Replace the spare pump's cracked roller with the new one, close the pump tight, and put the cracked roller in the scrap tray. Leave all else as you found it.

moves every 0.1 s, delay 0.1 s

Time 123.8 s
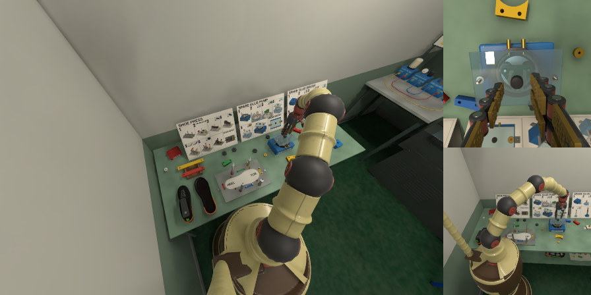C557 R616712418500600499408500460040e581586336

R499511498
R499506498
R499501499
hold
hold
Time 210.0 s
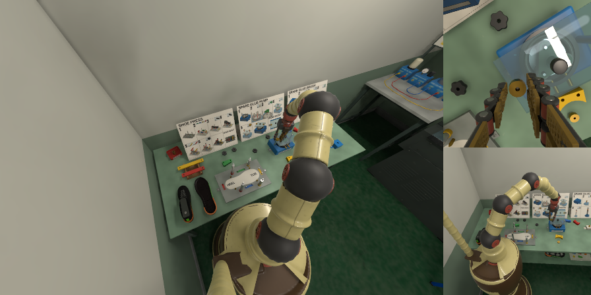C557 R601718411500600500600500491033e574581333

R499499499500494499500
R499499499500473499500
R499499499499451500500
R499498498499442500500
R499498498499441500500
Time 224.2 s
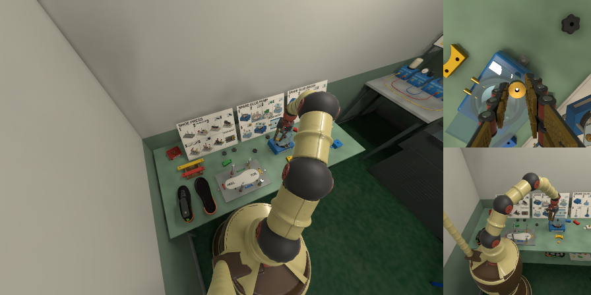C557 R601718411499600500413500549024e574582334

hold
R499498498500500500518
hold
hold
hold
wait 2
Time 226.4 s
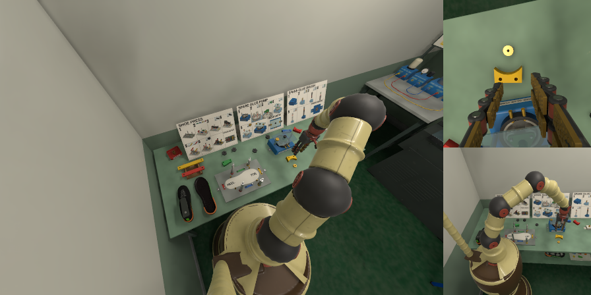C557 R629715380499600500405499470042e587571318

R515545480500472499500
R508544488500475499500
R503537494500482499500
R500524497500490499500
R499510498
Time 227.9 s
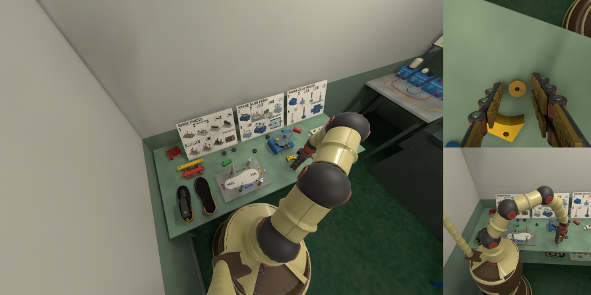C557 R635748372500600500427500432042e599593324

hold
hold
R500498499500500500479
hold
hold
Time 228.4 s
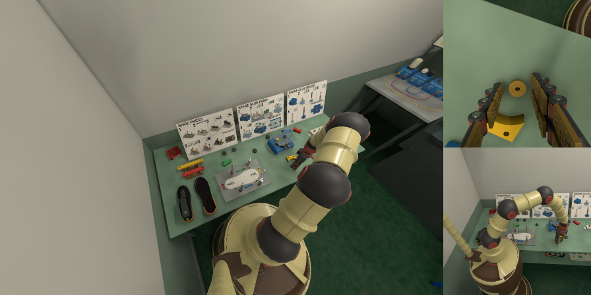C557 R635748372500600500427500432042e599593324

hold
hold
hold
hold
hold
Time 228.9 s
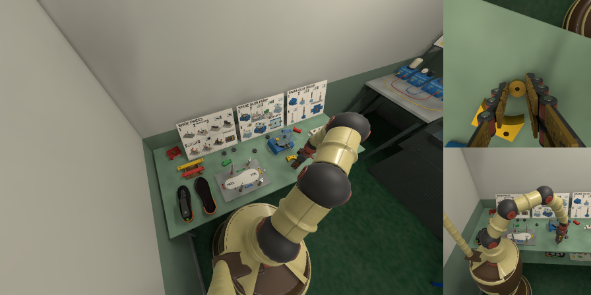C557 R635748372500600500427500432025e599593324

hold
hold
R499492499500498500495
R499482499500494500500
R499467500500487500500
R499455501500479501500
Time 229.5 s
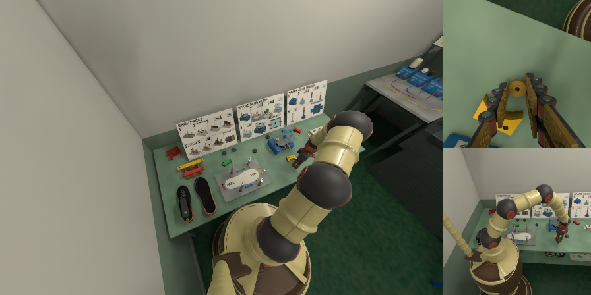C557 R635744372500600500432500427024e598591323

R499447505500473500500
R499446509499471500500
R499447515499470500500
R499450521499470501500
R498455530499470501500
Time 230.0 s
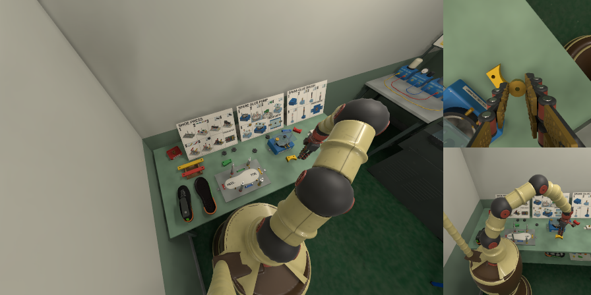C557 R635717378500600501476501403024e592575317

R497464538499470500500
R497475545500470500500
R496485549500470500500
R496493552500471500500
R496498552501471500500
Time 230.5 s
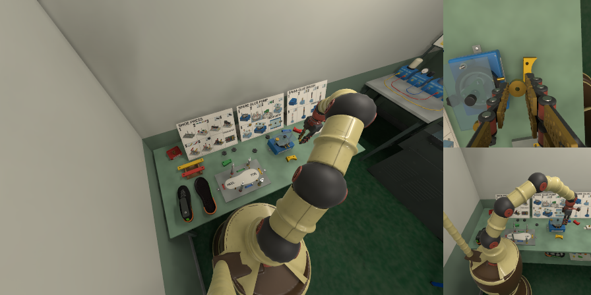C557 R633703401500600499531499405024e589576324

R496504550501471500500
R497512546501471500500
R497520534501477500500
R498525518502485500500
R499520505502492500500
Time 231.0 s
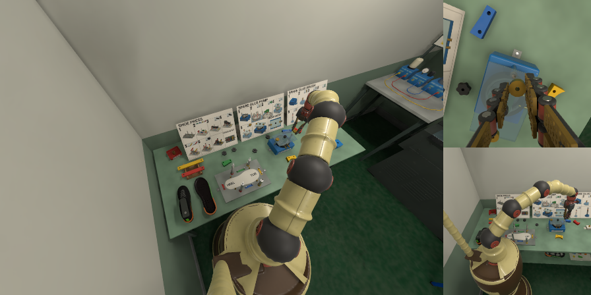C557 R632712424499600498573499432024e589597339

R499508499
hold
hold
hold
hold
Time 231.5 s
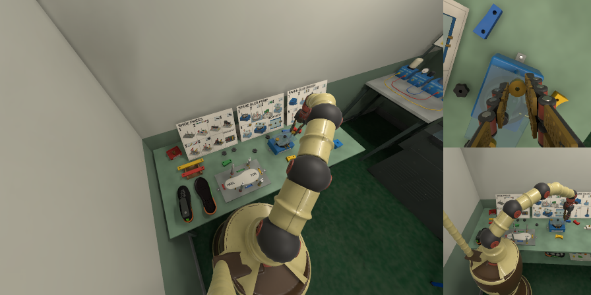C557 R632714425499600500575500434024e589598340

hold
hold
hold
R499498498501500499500
R499499498
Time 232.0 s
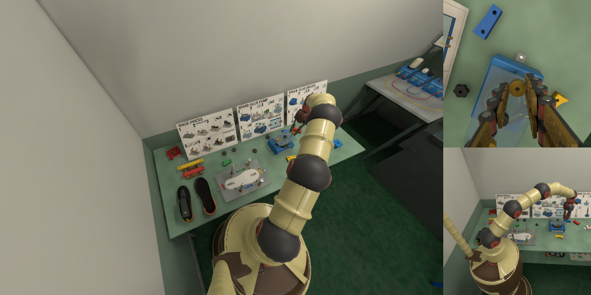C557 R632714425499600500575500434024e589598340

R499500497
R499501497
R499502498
R499502499
R499503498
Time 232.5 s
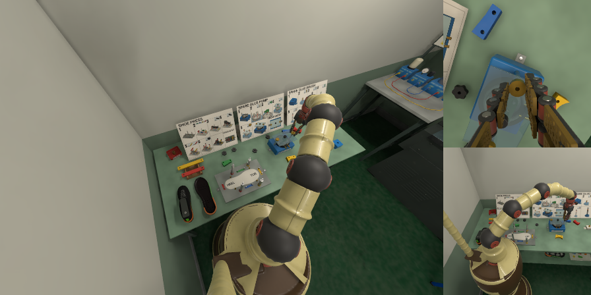C557 R632715425500600500575500434024e589598340

R500503498
hold
R500499499
hold
hold
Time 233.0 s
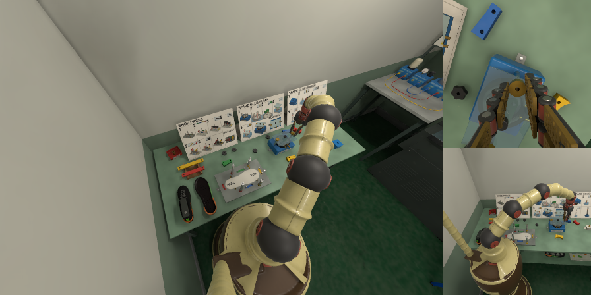C557 R632717425500600500575500434024e590600340

R500499499501525499500
R500499498501550499500
R500499498501559499500
R500499498501560500500
R500499498501561500500
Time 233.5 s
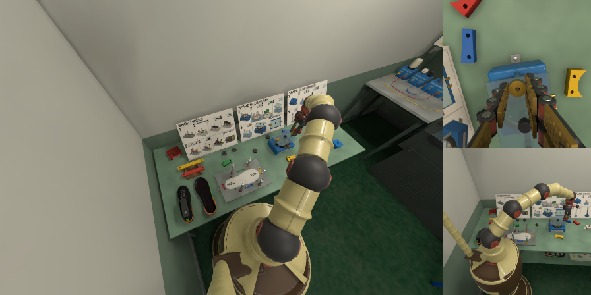C557 R632717425501600500506500400024e590599340

R500499498501561500500
R500499498501560499500
R500499498501560499500
R500499498501561500500
R499499498501561500500
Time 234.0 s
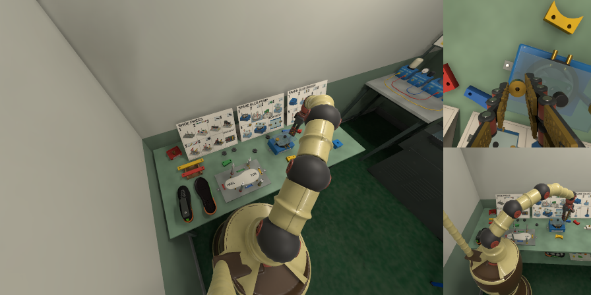C557 R632717425500600499419500441024e590600340

R499499498501561499500
R499499498501560499500
R499499498501560500500
R499499498501560500500
R499499498501560500500
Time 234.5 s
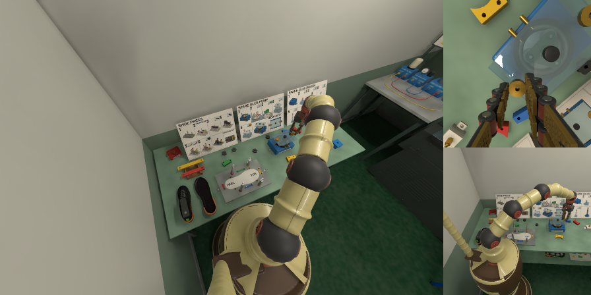C557 R632717425500600499412500547024e590600341

R499499498501560500500
R499499498501560500500
R499499498501560500500
R499499499501560499500
R499499499501560499500
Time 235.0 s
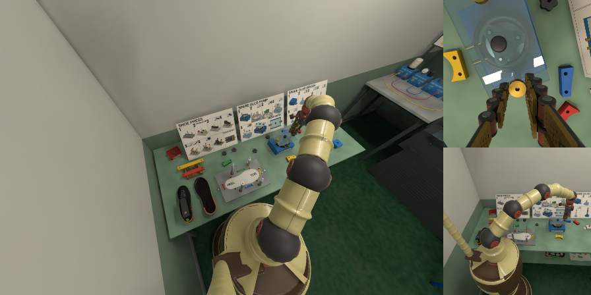C557 R632717424499600500503500600024e590600340

R500499499501560500500
R500499499501560500500
R500499499501560499500
R500499499501560499500
R500499498501560499500
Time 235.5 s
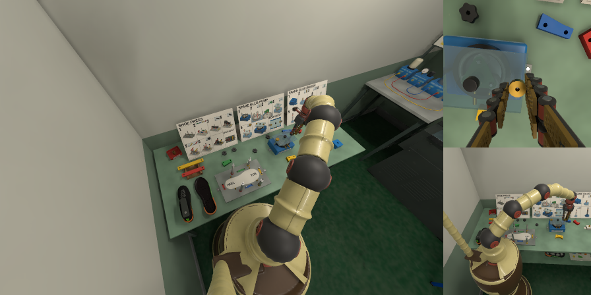C557 R632717425499600500591501542024e590600341

R500499498501556499500
R500499498501536499500
hold
hold
hold
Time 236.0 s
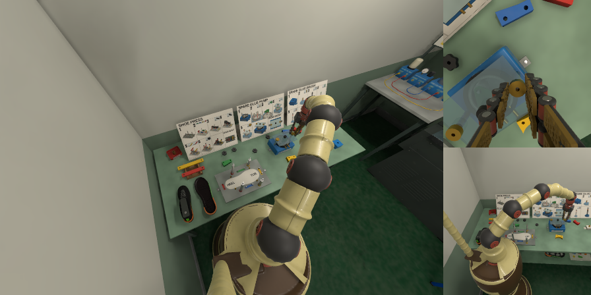C557 R632717424500600501598501478024e590599340

R499498498500500500500
hold
hold
hold
R499498498500500500500
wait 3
R499498498500500500514
R499498498500500500509
hold
hold
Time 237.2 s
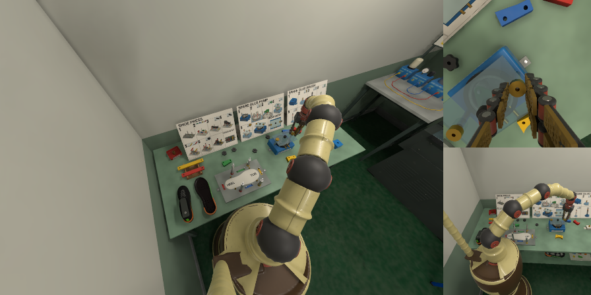C557 R632717424499600501598501478024e590599340

hold
hold
R499497499500494499500
R499498499500472499500
R500499499500451500500
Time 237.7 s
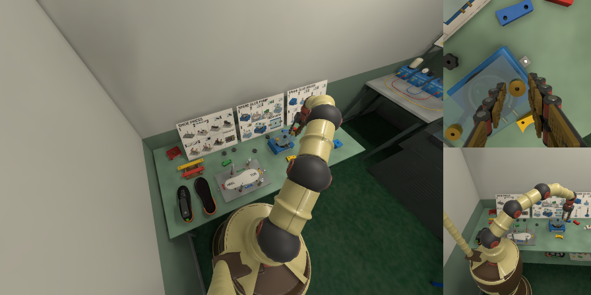C557 R632717424500600500598500481033e590599340

R500499498499442500500
R500498498499441500500
R499497499500440500500
R499498499500440500500
R499498498499440500500
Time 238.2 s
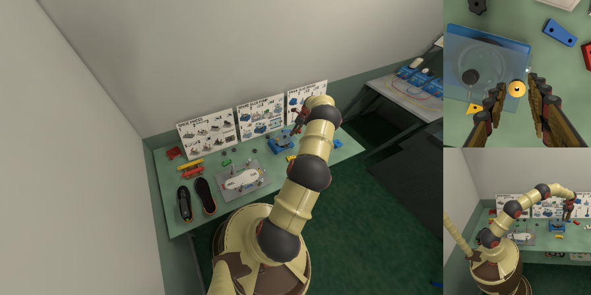C557 R632717424500600501559500580033e590600340

R499498498499441500500
R499498499499441500500
R499498498499440500500
R499498498499440500500
R499498498500440501500
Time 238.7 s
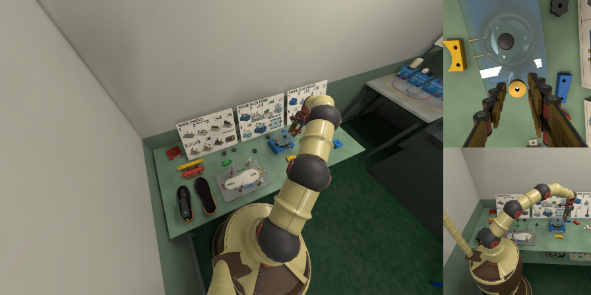C557 R632718424500600499465500594033e590600340

R499498499499440501500
R500498498499441500500
R499498499500441500500
R499498498500440500500
R499497498499440500500
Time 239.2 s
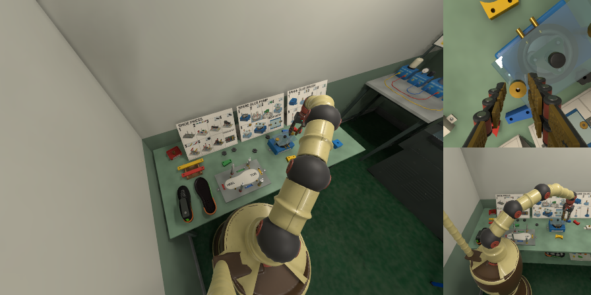C557 R632718424500600499400500500033e590600340

R499498499499441500500
R499498499500441500500
R499498498500440500500
R499497498500440500500
R499498498500440500500
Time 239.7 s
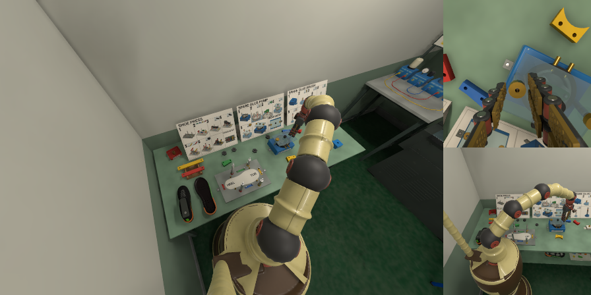C557 R632717424500600500456500410033e590599340

R499498499499440500500
R499498499499441500500
R499498499500441500500
R499498498500446500500
R499497498500467500500
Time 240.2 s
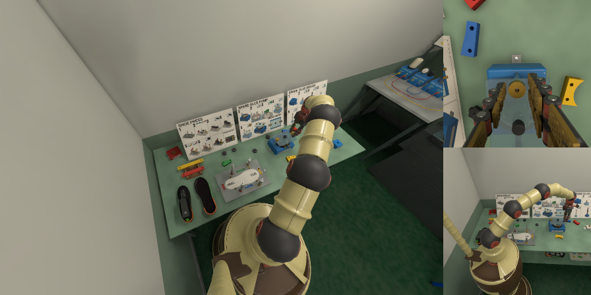C557 R632718424500600500551500414033e590599340

hold
hold
R499498498500500500500
hold
R499498498500500500488
hold
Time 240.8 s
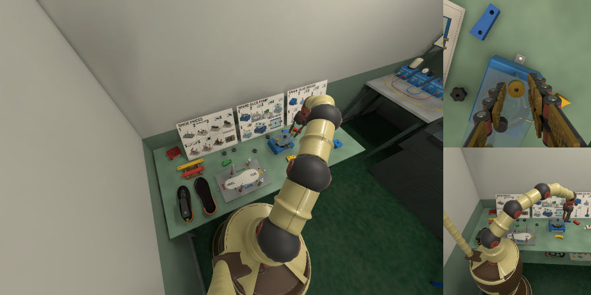C557 R632718424500600500574500433033e590599340

hold
R499498499
hold
hold
hold
hold
